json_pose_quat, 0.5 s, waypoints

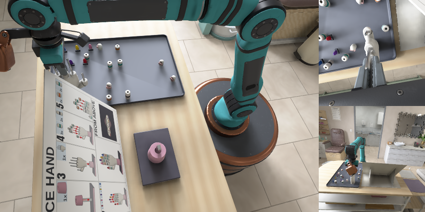R 835 -63 142, 0 0 -100, 4 100 0, 6. Camera 723 382 692, -23 -42 -88, -96 26 12
{"arm": {"position": [0.835, -0.063, 0.142], "rotation": [0.002, -0.022, -1.000, 0.000], "gripper": 0.006}}

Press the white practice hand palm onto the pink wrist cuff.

{"arm": {"position": [0.823, -0.056, 0.219], "rotation": [0.002, -0.030, -1.000, 0.000], "gripper": 0.000}}
